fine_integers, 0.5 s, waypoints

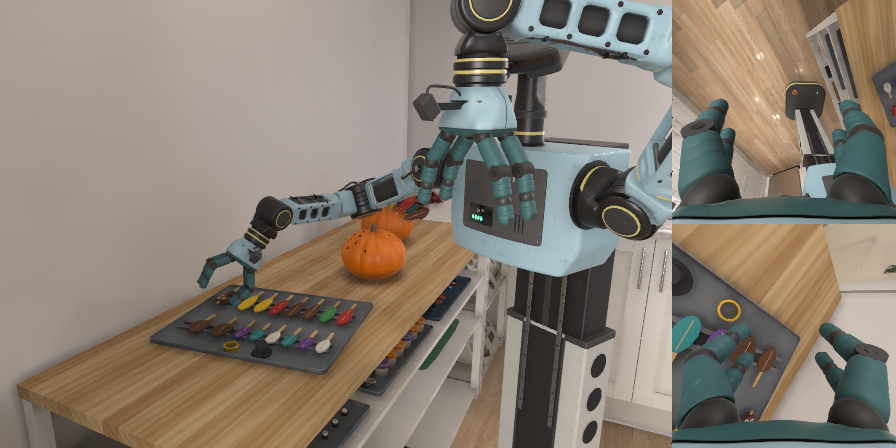R 552 -429 139, 65 -3 -76, 74 -18 64, 72, tips 19 -43 131, 19 45 132, -19 45 132, -19 -45 131. L 450 239 457, 0 0 -100, 0 -100 0, 112, tips 19 66 131, 19 -66 131, -19 -66 131, -19 66 131. Base. Camera 907 668 587, -51 -82 -25, -85 53 -1
55170,-42891,13941,19934,16351,7059,7167,1858,-4296,13140,1857,4491,13152,-1857,4491,13151,-1857,-4455,13149,44959,23869,45729,31408,22,-32,11170,1857,6611,13104,1857,-6607,13105,-1857,-6607,13105,-1857,6615,13101,0,0,0

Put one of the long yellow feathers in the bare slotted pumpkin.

45381,-56826,8941,28112,11869,1535,3708,1858,-2774,13148,1857,2557,13159,-1857,2556,13159,-1857,-2922,13157,44959,23869,45729,31405,13,-21,11170,1857,6611,13104,1857,-6607,13105,-1857,-6607,13105,-1857,6615,13101,4,-5,3
